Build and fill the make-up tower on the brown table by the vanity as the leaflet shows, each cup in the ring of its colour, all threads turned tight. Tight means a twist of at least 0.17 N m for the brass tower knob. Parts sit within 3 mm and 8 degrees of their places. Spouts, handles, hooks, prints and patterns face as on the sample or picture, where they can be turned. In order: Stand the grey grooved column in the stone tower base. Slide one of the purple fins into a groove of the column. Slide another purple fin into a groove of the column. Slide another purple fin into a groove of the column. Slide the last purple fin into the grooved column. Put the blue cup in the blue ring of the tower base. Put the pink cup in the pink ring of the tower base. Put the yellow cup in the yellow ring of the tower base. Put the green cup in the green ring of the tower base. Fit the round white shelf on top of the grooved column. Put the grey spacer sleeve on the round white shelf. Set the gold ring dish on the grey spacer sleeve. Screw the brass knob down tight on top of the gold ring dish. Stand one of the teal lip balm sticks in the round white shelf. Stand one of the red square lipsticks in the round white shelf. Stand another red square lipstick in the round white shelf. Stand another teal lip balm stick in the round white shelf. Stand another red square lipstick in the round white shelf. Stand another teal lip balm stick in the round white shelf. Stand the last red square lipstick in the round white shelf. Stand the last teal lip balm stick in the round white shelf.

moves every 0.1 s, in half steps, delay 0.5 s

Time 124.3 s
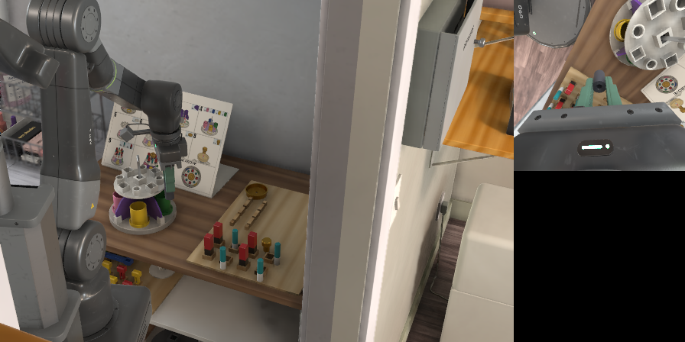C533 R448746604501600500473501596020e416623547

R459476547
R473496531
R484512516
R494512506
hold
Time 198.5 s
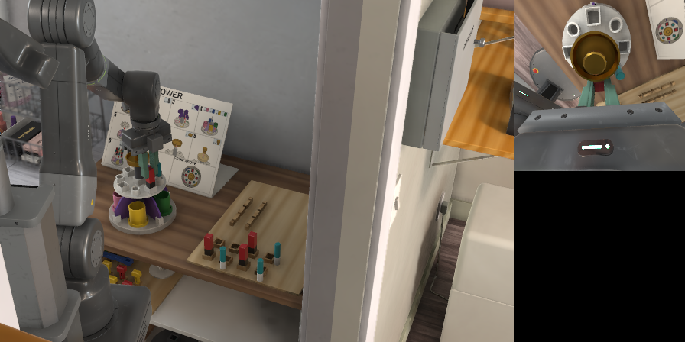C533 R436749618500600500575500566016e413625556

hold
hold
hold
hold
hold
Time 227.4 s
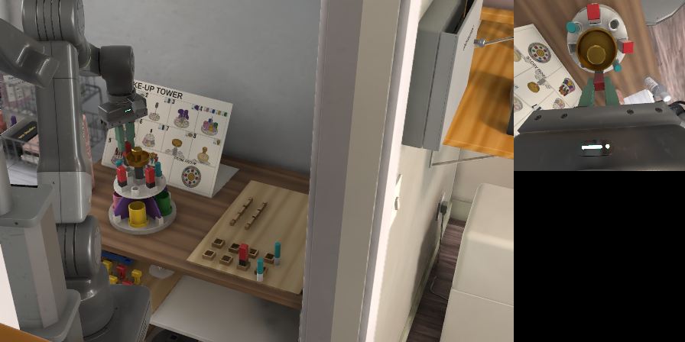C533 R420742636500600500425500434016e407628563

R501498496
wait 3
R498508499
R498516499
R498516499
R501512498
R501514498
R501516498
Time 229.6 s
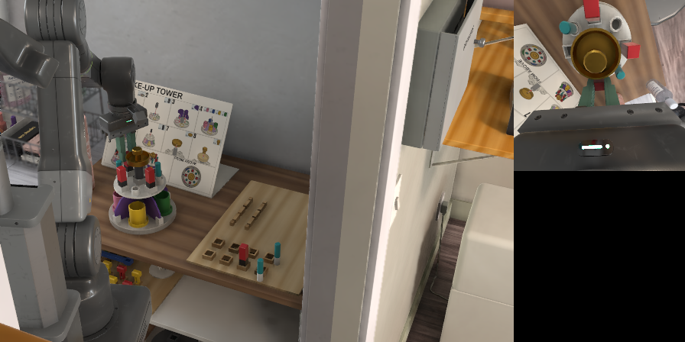C533 R420749636500600500425500433016e407630567

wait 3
R501486498
R501472498
R501458498
R504448495500498500500
R516440484500492500500
R531438471500486500500
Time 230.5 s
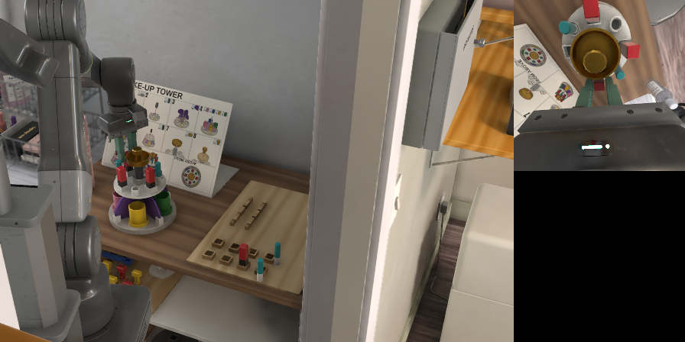C533 R420749636500600500425499433022e407630568

R552454452500476500500
R568474439500468500500
R573494434500466500500
R574510432498464499500
R576518431498464499500
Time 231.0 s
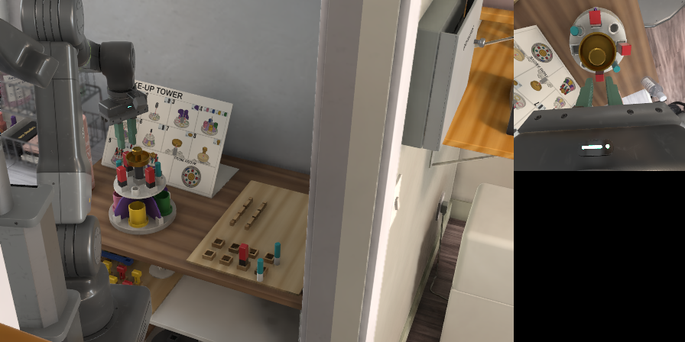C533 R422735634500600500428500430022e409625556

R576522431501464498500
R576522433501464498500
R574522432498464499500
R576524433498464499500
R576524433501464498500
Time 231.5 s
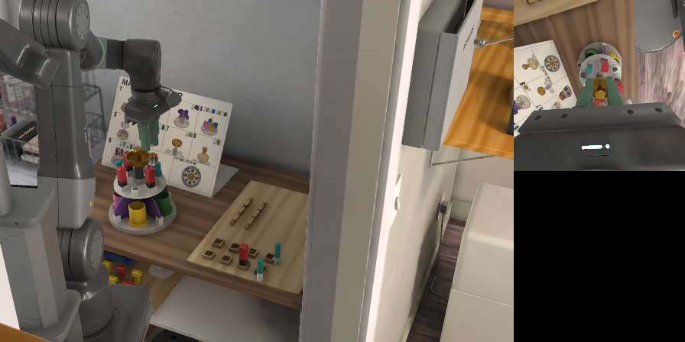C533 R439732619499600500450499413022e413622546

R574526432501464498500
R576526433501464498500
R576528433498464499500
R573530434498466499500
R573534436501466498500
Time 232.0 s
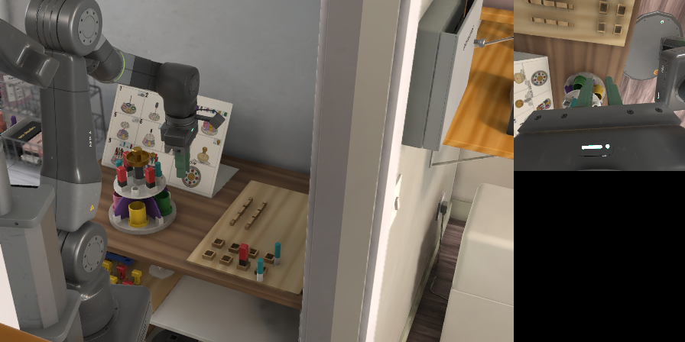C533 R463739598499600500486500401022e419622542

R573538436501466498500
R572544438499466497500
R568550443499468497500
R557556452498474499500
R543560462498480499500
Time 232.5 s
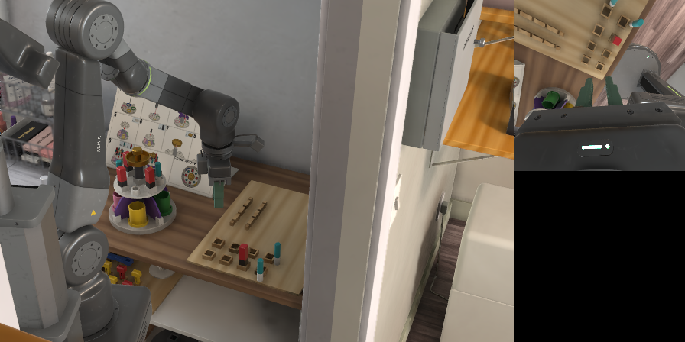C533 R483747580499600500520500402022e430624543

R525550477501488498500
R510534491501494498500
R501518498
hold
hold
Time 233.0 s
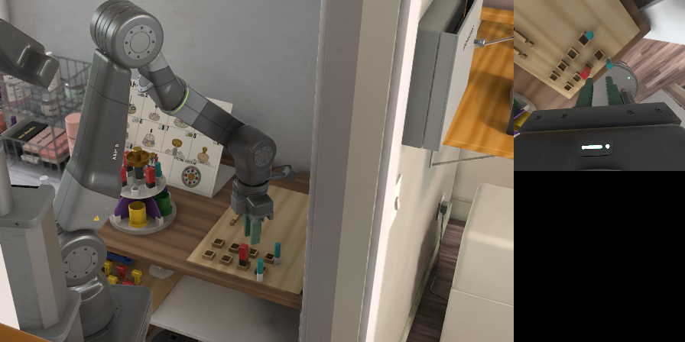C533 R500759565499600500545500411022e445628547

hold
hold
hold
R497498501
hold
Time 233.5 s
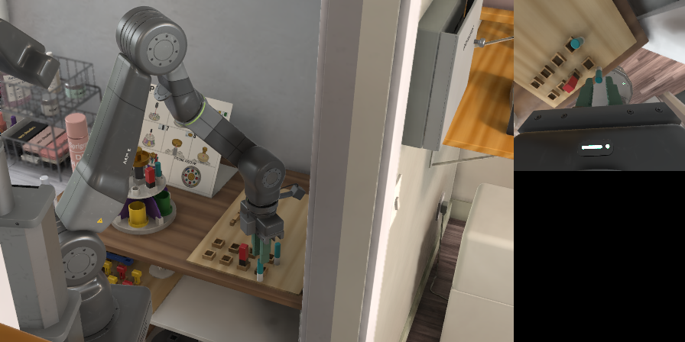C533 R504767562500600500551500414022e452632549

R497500501
hold
hold
R498510499
R498520499
R498526499
R498524499
R498514499
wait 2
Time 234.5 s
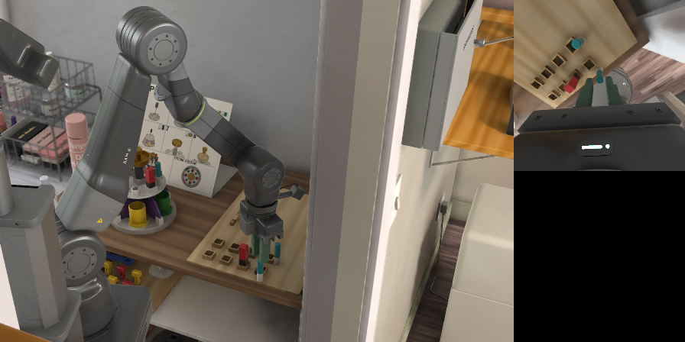C533 R503769562500600500551500414022e454634551

R498498499500500500488
hold
hold
hold
hold
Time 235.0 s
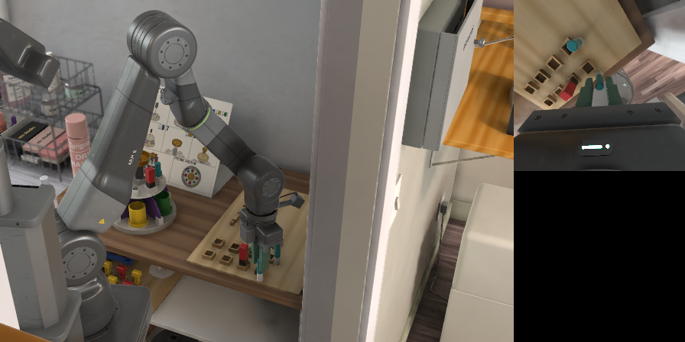C533 R503773562500600500551500414022e457635552

hold
R498486499500500500497
R498472499500500500497
R497456501500500500497
R494444504500498500505
R479430512500494500500
R463424523500488500500
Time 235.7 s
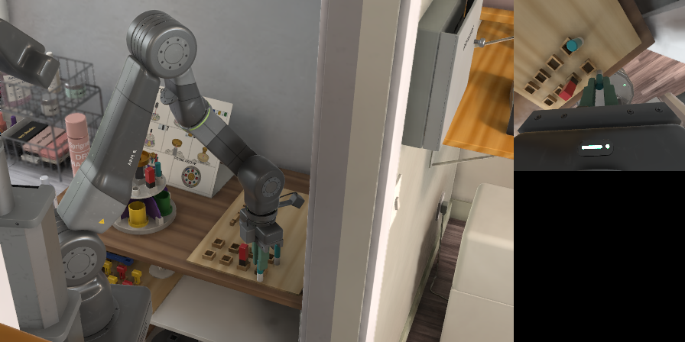C533 R503773562500600500551500414013e457635552

R445430536500480500500
R434442545500474500500
R426454551500472500500
R421464553500472500500
R418472554501472503500
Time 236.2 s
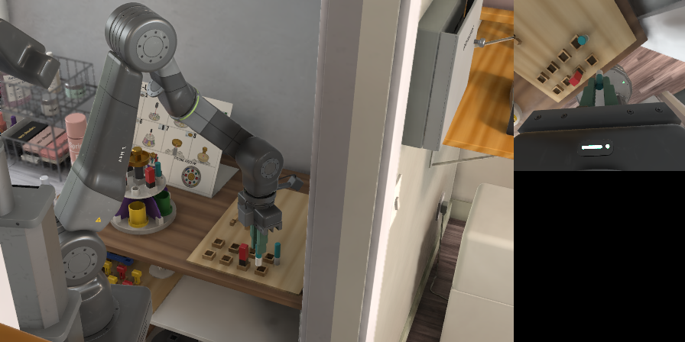C533 R500758564500600500554500416013e442627545

R418476554501470503500
R417480556502470501500
R415484558502470501500
R415486558499468502500
R417488556499468502500
